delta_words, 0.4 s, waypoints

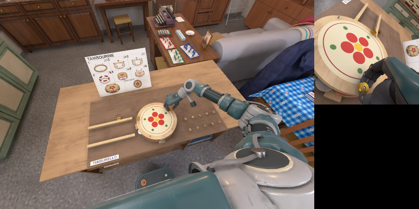R 93 685 402, 1 100 0, -99 1 -13, 15, tips 14 32 124, 24 63 125, 6 62 124, -9 40 60, -21 41 54. Base. Camera 762, 0 84 54, 100 0 0

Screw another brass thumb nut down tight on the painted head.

R up 1 cw 44 tipleft 1 close 15t503514496i498492497m500494497r499501497l500501497 B500500500
